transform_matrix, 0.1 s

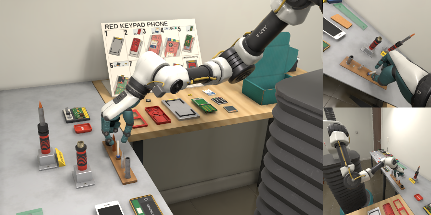R 422 -407 72, 0 0 -100, 98 -22 0, 9, tips 15 30 124, 15 64 125, 6 44 75, -10 40 66, -22 39 60. Base. Camera 830 370 583, -53 -74 -42, -82 57 3
matrix: 0.216 0.976 -0.002 0.422 0.976 -0.216 0.002 -0.407 0.001 -0.003 -1.000 0.072; gripper: 0.009; thumb: 0.015 0.030 0.124; index: 0.015 0.064 0.125; middle: 0.006 0.044 0.075; ring: -0.010 0.040 0.066; little: -0.022 0.039 0.060
base: 0.000 0.000 0.000

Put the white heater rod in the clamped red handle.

matrix: 0.217 0.976 -0.001 0.422 0.976 -0.217 0.000 -0.407 0.000 -0.001 -1.000 0.065; thumb: 0.015 0.029 0.124; index: 0.016 0.064 0.125; ring: -0.010 0.040 0.065; little: -0.021 0.039 0.060
base: 0.000 0.000 0.001
